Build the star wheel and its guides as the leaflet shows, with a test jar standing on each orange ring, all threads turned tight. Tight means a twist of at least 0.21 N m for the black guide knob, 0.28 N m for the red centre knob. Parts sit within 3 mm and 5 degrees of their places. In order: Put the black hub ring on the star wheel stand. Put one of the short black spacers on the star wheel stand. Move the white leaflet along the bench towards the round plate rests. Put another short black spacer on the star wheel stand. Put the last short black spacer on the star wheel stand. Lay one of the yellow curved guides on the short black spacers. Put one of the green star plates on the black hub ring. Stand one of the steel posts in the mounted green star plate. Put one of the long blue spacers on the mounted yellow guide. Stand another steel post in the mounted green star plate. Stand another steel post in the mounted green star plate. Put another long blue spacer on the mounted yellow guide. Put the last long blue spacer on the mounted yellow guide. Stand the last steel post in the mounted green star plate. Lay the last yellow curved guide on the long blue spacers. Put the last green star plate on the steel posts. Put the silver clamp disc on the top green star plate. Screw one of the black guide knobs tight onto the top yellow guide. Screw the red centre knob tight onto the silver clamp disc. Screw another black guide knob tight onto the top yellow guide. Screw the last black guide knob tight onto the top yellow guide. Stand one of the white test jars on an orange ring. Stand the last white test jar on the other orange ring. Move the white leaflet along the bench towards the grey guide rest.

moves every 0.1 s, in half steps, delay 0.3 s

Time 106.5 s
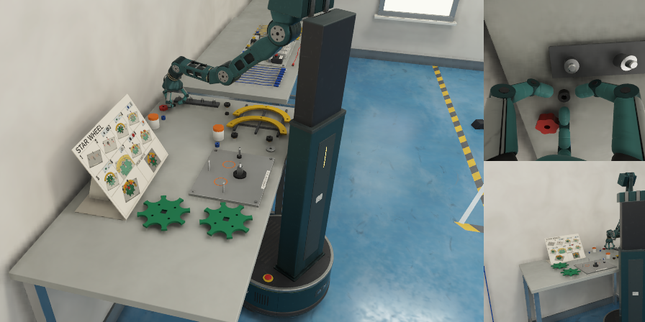C534 R426761761500600499571500429037t500473636i523513636m477513636e495697716

Rt500503500i496498500m504498500
Rt500504500i496498500m504498500
Rt500504500i496498500m504498500
Rt500504500i496498500m504498500
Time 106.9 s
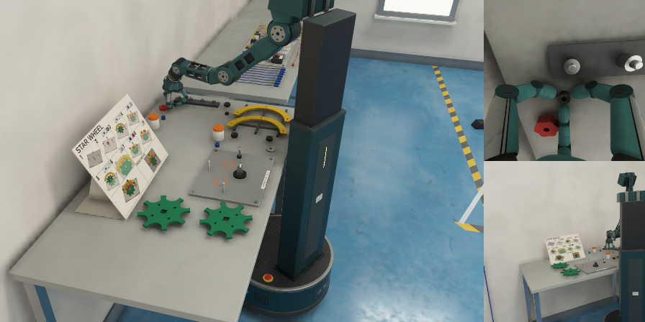C534 R426762761500600499571500429027t500477636i519511636m481511636e495697716

Rt500504500i496498500m504498500
Rt500500499i499500500m501500500
Rt500501498i497498497m504498497
Rt500504496i493496494m507496494
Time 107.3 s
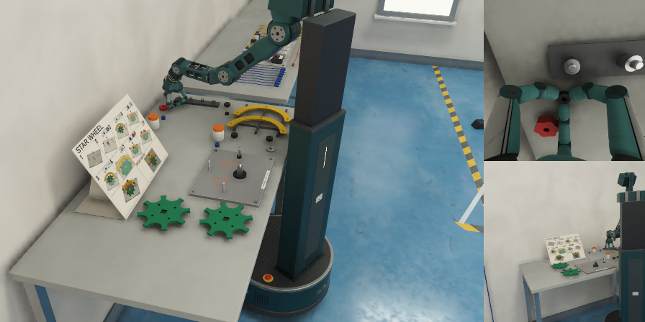C534 R426762761500600499571500429017t500482637i514508637m486508637e495697716

R500496500t500506497i492495494m508495494
R499480497t500505497
R502462487
R507456461
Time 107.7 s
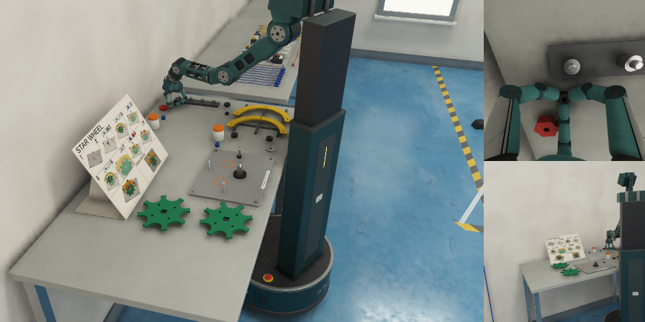C534 R426762761500600499571500429015t500483635i513508635m487507635e495697716

R512460431501498498500t500504498
R515468409
R517476399501498498500
R519482392499498497500
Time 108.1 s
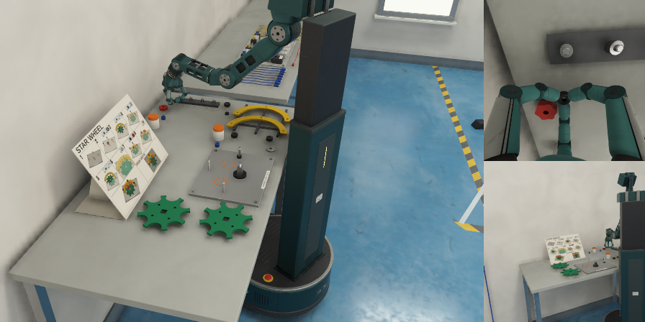C534 R427755756500600500571500430015t500483635i513508635m487507635e497700713

R521486394499498497500
R521488394498498499500
R521488394498496499500
R522488395
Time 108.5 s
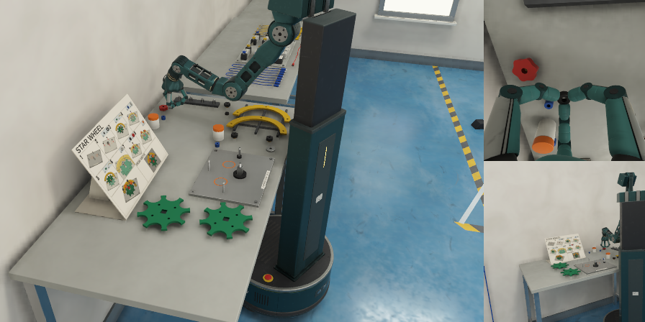C534 R430749734500600501572500431015t500483635i513508635m487507635e502708702

R525488394
R525488394498498499500
R525488394498496499500
R527488395500496500500
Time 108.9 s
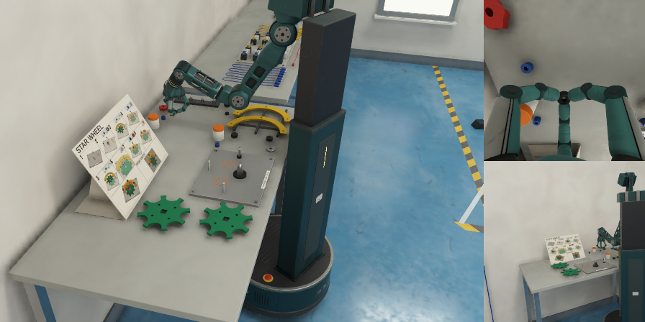C534 R435747712501600501573500432015t500483635i513508635m487507635e508713691

R527488395500496500500
R526488400
R525488406498496499500
R521490425
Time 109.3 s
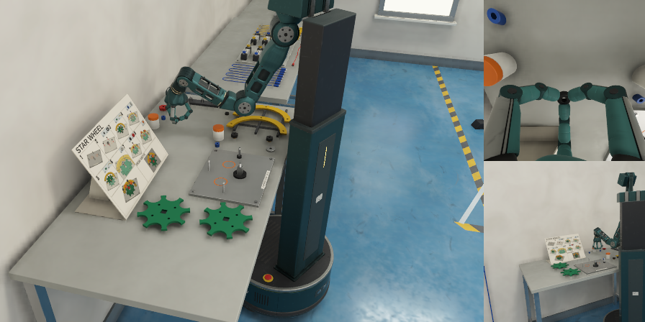C534 R441744690500600501575501434015t500483635i513508635m487507635e512716683

R515494445
R508496470
hold
hold
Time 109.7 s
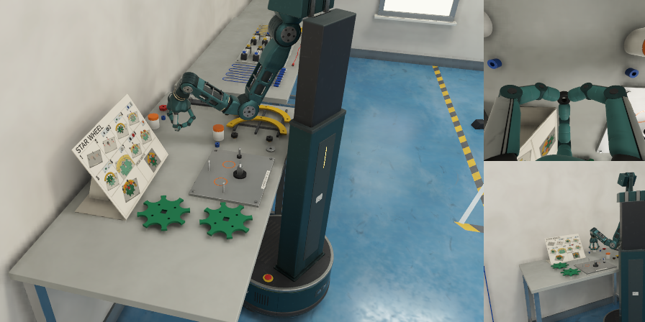C534 R446742672500600501576500435015t500483635i513508635m487507635e515716675

hold
B496500504
B485500515
B469499530
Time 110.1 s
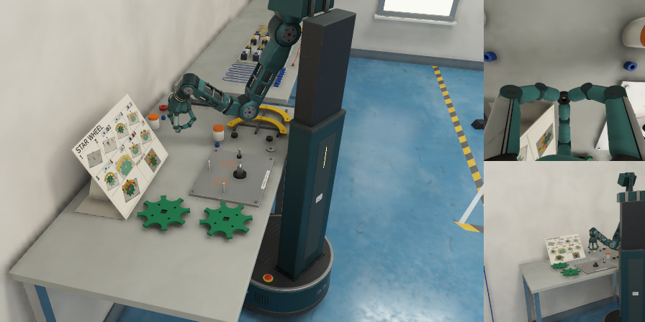C534 R446742669500600500576500435015t500483635i513508635m487507635e515716674

B454498544
R509496489 B445497552
R508496491501498503500 B443497554
B447498550
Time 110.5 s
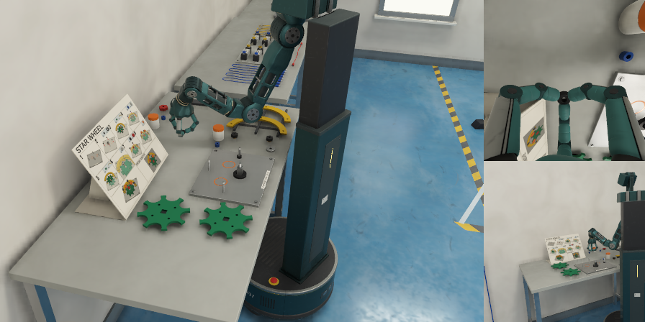C534 R452742658501600500580499440015t500483635i513508635m487507635e519716668

B457498540
B471499528
B487500512
R494504506
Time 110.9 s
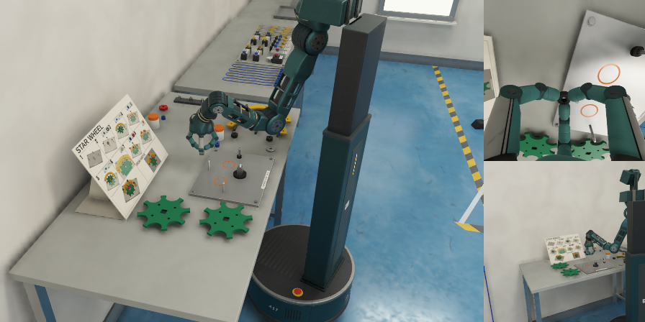C534 R475741625499600500588501453015t500483635i513508635m487507635e538716647

hold
hold
R502498501500502500500
hold
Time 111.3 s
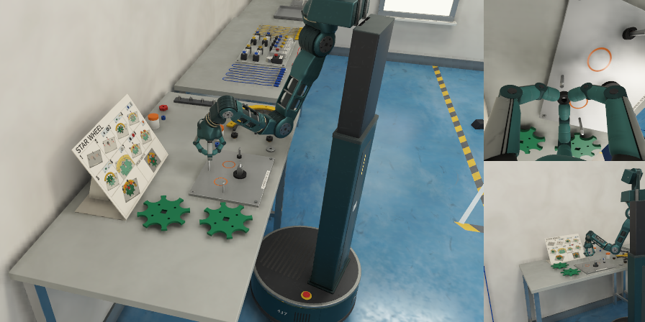C534 R480742620500600500590500456015t500483635i513508635m487507635e546716641

hold
hold
hold
hold
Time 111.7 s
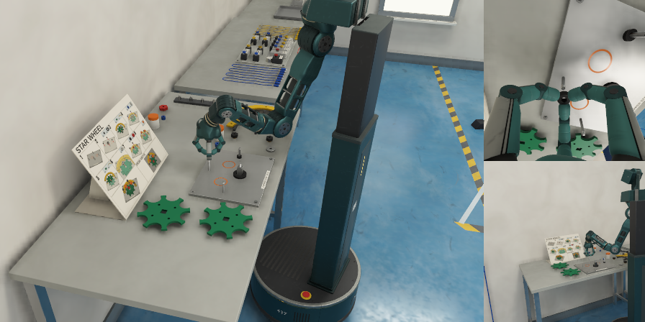C534 R480742620500600500590500456015t500483635i513508635m487507635e545716641

hold
R501498498
hold
R499510502
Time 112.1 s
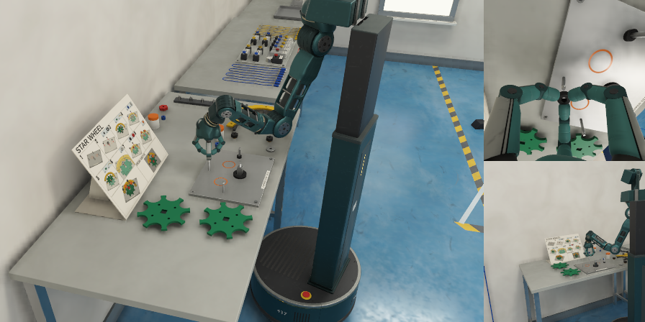C534 R479742620500600500590500456015t500483635i513508635m487507635e545716641

R499522502
R500520500
hold
hold
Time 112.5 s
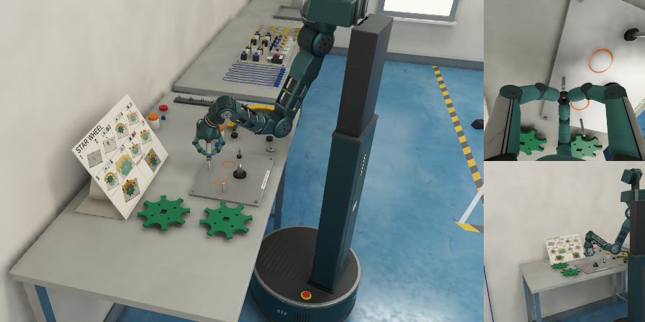C534 R479743620500600500590500456015t500483635i513508635m487507635e545716641

hold
R499508502
R497516501498500499500
R497520501
R499520502
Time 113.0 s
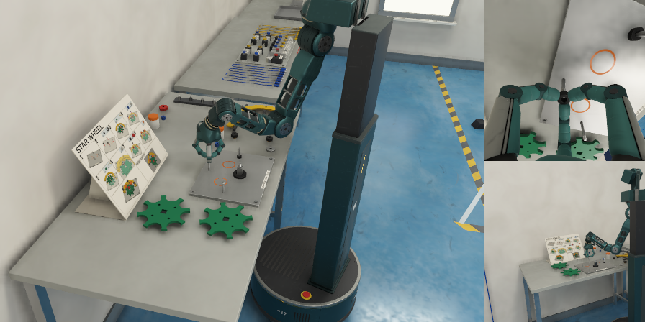C534 R479745620500600500590500456015t500483635i513508635m487507635e546717642

R502528501
R500536500
R500540500
R500538500
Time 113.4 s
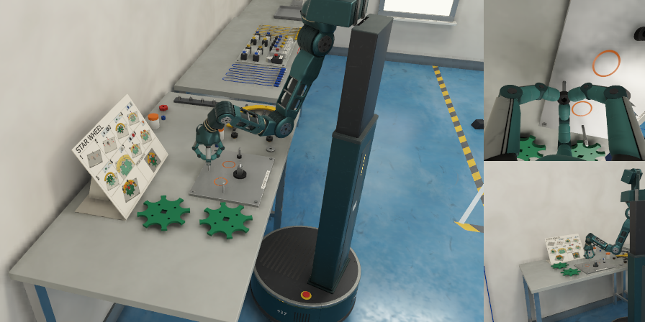C534 R479748620500600499590499456015t500483635i513508635m487507635e547717643

R500532500
R500522500
R500512500
hold
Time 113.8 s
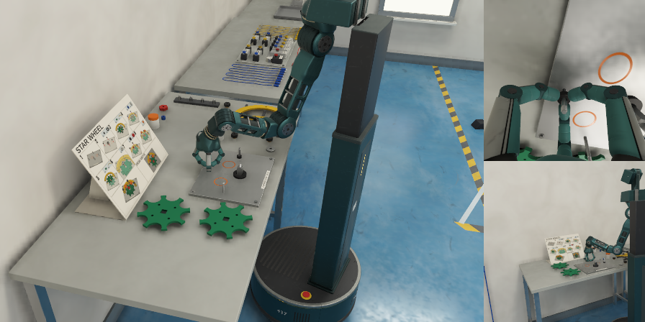C534 R479756620501600499590499456015t500483635i513508635m487507635e549718644

hold
Rt500503499i494496496m506497496
Rt500501500i498499499m502499499
Rt500499500i501500500m499500500
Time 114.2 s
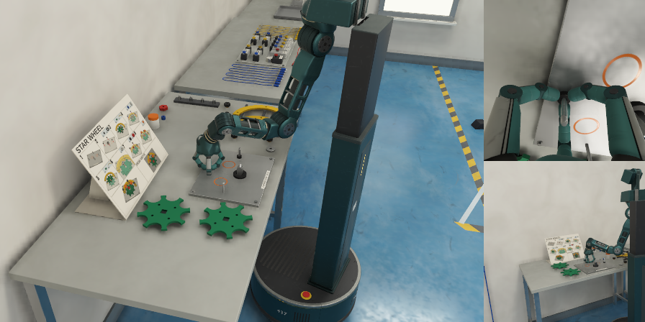C534 R479759620500600499590499456015t500483635i513508635m487507635e550719644

Ri501501500m499501500
Rt500498500i502501500m498501500
Rt500497500i502501500m498501500
Rt500494500i506503500m494503500
Rt500489501i510506500m490506500
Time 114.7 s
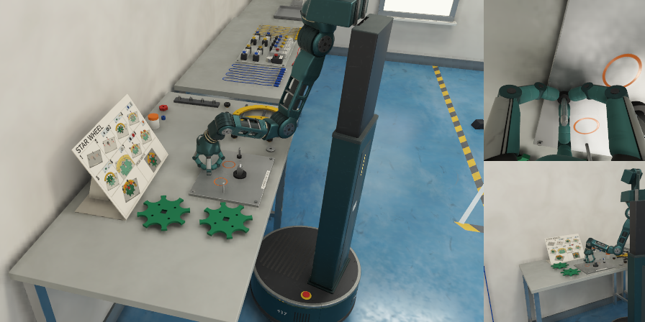C534 R479759620500600499590499456018t500482636i515508636m486508636e550719644

Rt500489502i510506501m489506501
Rt500491502
Rt500493502
Ri502501500
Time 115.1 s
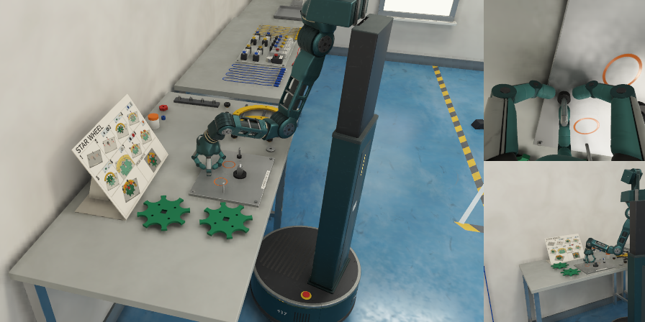C534 R479759620500600499590499456034t500474636i522512636m479512636e550719644

R499496502t500496500
R500474500
R499448502t500500499
R496426514500506500500t500503500
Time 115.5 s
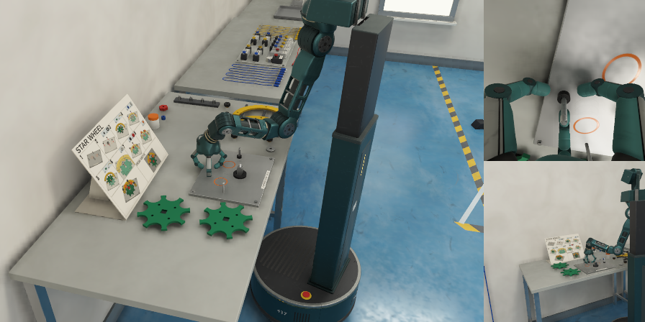C534 R479759620500600499590500456047t500467637i527515636m473516637e550719644

R492422530501514498500t500504500
R485442555501524498500
R480470576501534498500
R479490589499538497500
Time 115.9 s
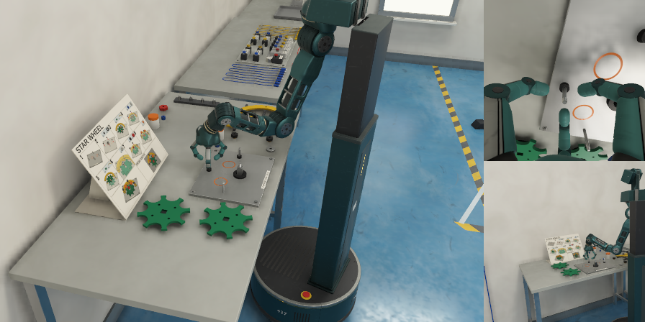C534 R479748622500600499588500453047t500467637i527516636m473516637e548718643

R479496592499538497500
R482498592502540497500
R485500591502540497500
R487500592501540498500
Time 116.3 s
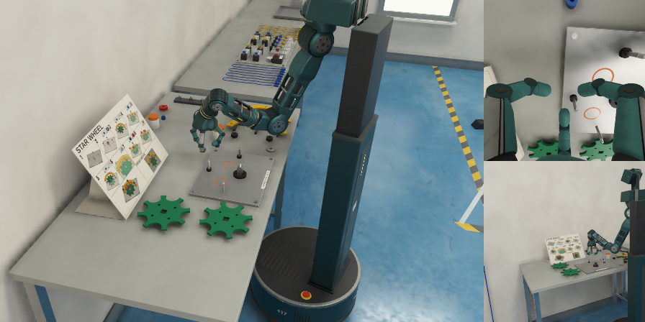C534 R475742638501600499575498433046t500469637i527516636m473516637e542716646

R490500594503538499500
R493500594503538499500
R495500593501538498500
R499498595501540498500
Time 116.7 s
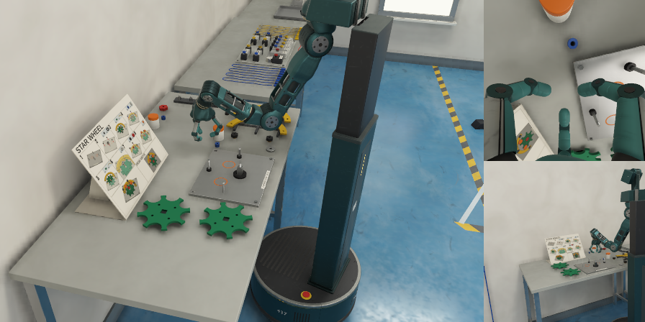C534 R472741657503600498552497415046t500469637i527516636m473516637e537715652

R502498595501540498500
R506498595501540498500
R510500593501538498500
R516502595503538499500
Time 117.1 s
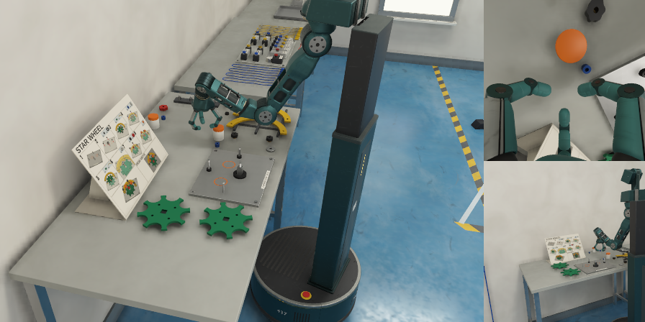C534 R471741677503600498526497403046t500469637i527516636m473516637e533713659

R520502595503538499500
R524504593503540499500
R530508592503540502500
R533510594503538502500
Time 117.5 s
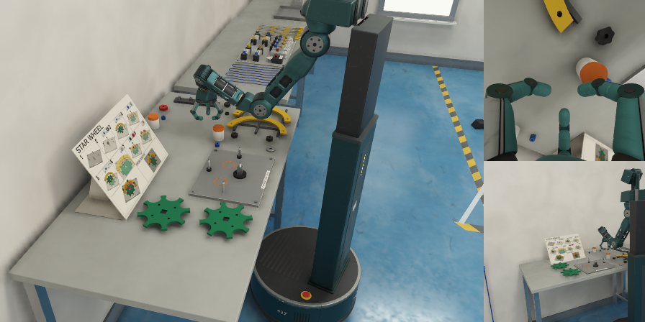C534 R473742697504600498498498400046t500469637i527516636m473516637e530710667

R538512595503538502500
R540514594503538502500
R544518592503538502500
R545522590503538502500
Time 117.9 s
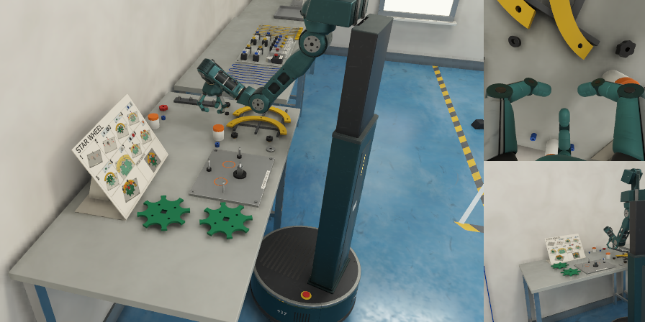C534 R480743717502600498470499405046t500469637i527516636m473516637e530709676

R544530582502534501500
R532538557502524501500
R518540531502514501500
R507526512
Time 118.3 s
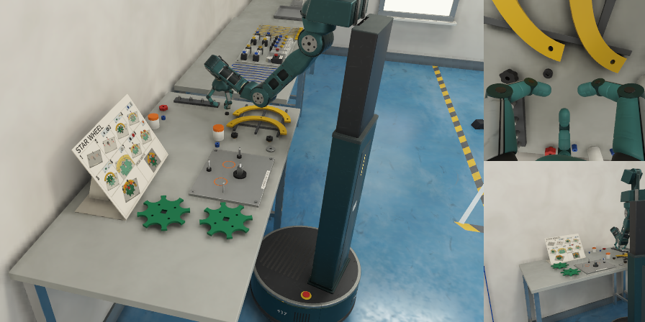C534 R489747736500600499445499417046t500469637i527516636m473516637e532707686

hold
hold
hold
R500518500t500501500i498499500m503499500
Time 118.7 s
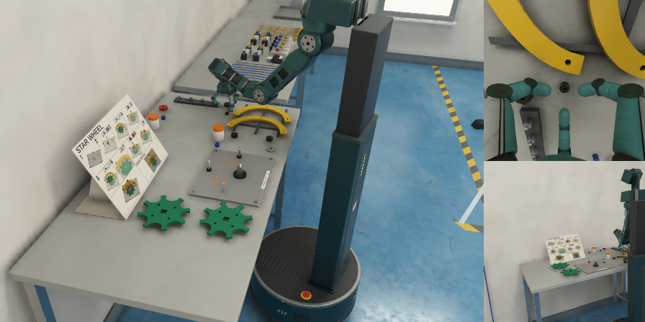C534 R492754743499600500437499422046t500469637i527516636m473516637e534706690

R498536499t500503500i496498500m504497500
R498540499t500503500i496498500
R498530499t500506500i496498500m504497500
R500518500i496498500m504497500
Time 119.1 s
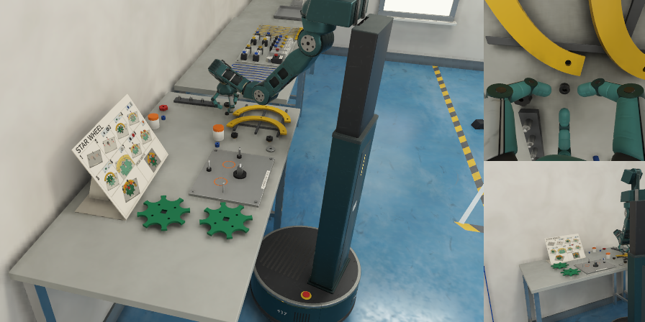C534 R492756743499600500437499422044t500469637i526515636m474515637e534706690

Rt500504500i496498500m504497500
Rt500503500i496498500m504497500
Rt500503500i496498500m504497500
Rt500503500i496498500m504497500
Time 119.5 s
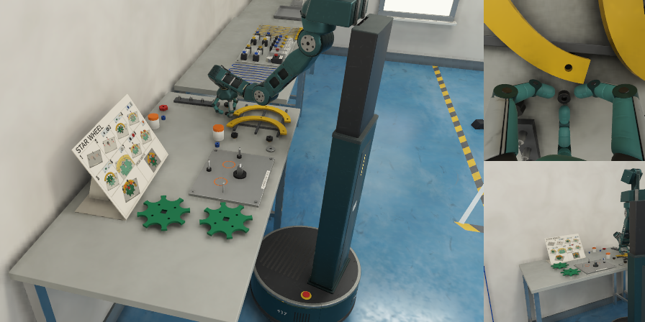C534 R492762743499600500437499422032t500475637i522512636m479512637e534707689

Rt500504500i496498500m505497500
Rt500504500i496498500m505497500
Rt500504500i496498500m505497500
Rt500504500i496498500m505497500
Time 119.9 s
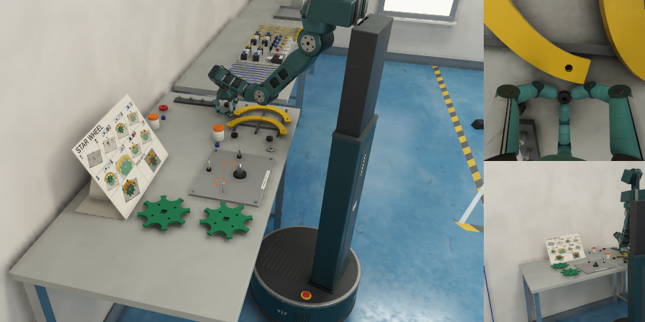C534 R492762743499600500437499422023t500479637i517510636m484509637e534707689

Rt500501499i498499499m502499498
Rt500503497i495497496m505497495
Rt500505495i492495493m508495492
R500498500t500506496m508495494
